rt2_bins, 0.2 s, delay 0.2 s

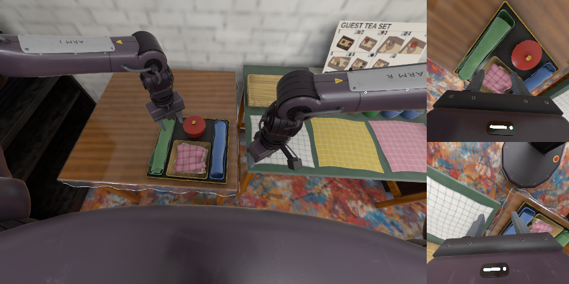R 360 -139 867, 0 0 -100, -55 84 0, 60. L 492 178 860, 0 0 -100, 57 -82 0, 60. Base. Head 3 60. Camera 123 3 1382, 49 3 -87, 5 -100 0

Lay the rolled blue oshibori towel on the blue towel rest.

0 126 118 129 128 128 141 115 123 144 128 129 129 144 116 128 128 128 128 128
